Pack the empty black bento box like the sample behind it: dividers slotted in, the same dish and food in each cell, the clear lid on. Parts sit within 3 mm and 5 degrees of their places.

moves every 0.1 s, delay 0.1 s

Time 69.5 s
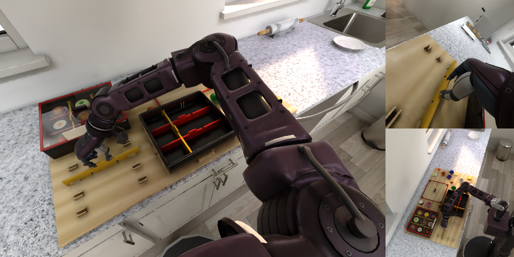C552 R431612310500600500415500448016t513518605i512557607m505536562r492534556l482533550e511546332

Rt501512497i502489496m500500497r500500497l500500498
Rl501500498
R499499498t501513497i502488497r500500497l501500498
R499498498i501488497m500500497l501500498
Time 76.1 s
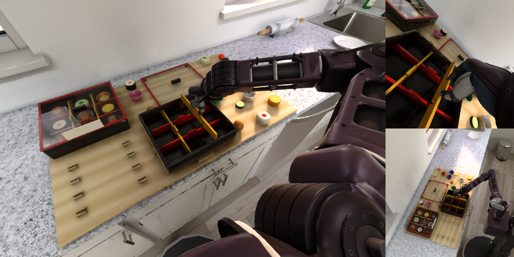C552 R502600351500600502449499586016t512518604i512556605m506538553r492536547l483534544e580543316

hold
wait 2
R499503499
R499506499499501499500
R499508500
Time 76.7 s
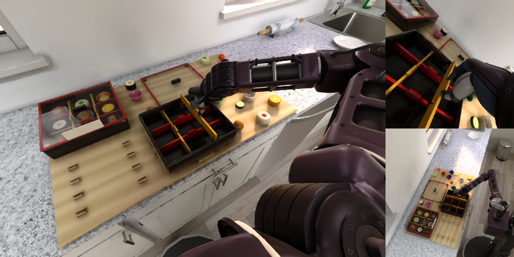C552 R502601351500600501448499586016t512518604i512556605m506538553r492536547l483534544e579543316

R499506500
R499505499
R499503499
R499502499
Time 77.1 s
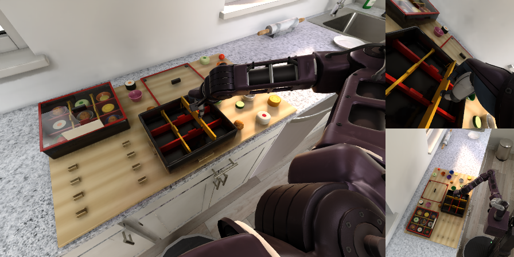C552 R502603351501600501449500586016t512518604i512556605m506538553r492536547l483534544e579544317

hold
R499501499
R499501499
R499502499
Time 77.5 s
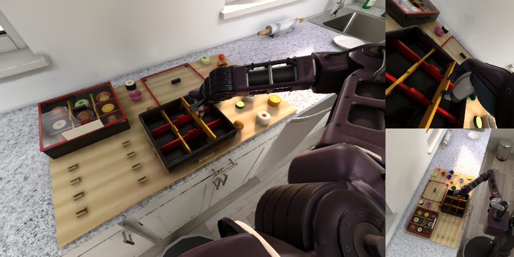C552 R502604351501600501449500586016t512518604i512556605m506538553r492536547l483534544e578544317

hold
hold
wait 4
R500502499
R500504499
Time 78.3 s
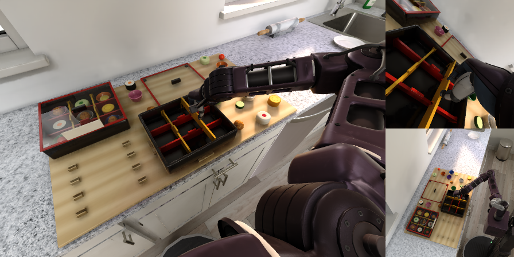C552 R502604351501600501449500586016t512518604i512556605m506538553r492536547l483534544e578544317

R500506499
R499505499
R499504499
R499502500
